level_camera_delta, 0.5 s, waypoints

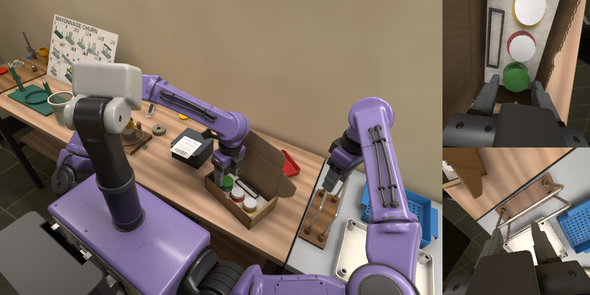R 334 517 440, 0 100 0, 81 0 58, 49. L 58 651 554, 0 100 0, -74 0 -67, 56. Base. Camera 721, 4 69 73, 100 -6 0

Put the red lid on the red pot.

R500500500500500500500 L424421554500500500500 B500500500
